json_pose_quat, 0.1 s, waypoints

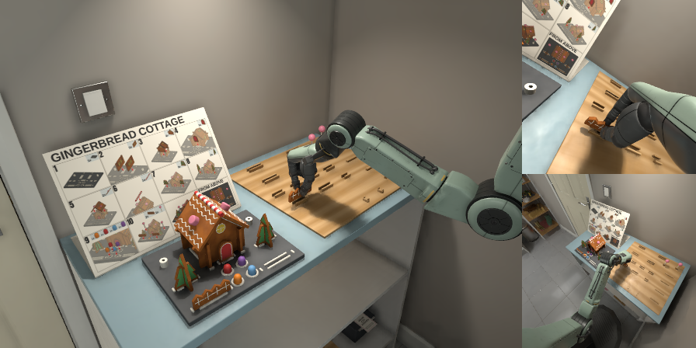R 548 250 57, 7 1 -100, 98 16 7, 0, tips 20 44 149, 22 65 150, 8 53 77, -13 50 69. Camera -253 689 631, 80 -32 -50, -39 -92 -4
{"arm": {"position": [0.548, 0.250, 0.057], "rotation": [0.021, 0.647, 0.762, 0.026], "gripper": 0.000, "thumb": [0.020, 0.044, 0.149], "index": [0.022, 0.065, 0.150], "middle": [0.008, 0.053, 0.077], "ring": [-0.013, 0.050, 0.069]}}

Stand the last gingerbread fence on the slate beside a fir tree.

{"arm": {"position": [0.536, 0.258, 0.093], "rotation": [0.018, 0.648, 0.761, 0.024], "gripper": 0.001, "thumb": [0.021, 0.051, 0.146], "index": [0.024, 0.056, 0.147], "middle": [0.008, 0.054, 0.076], "ring": [-0.013, 0.051, 0.068]}}
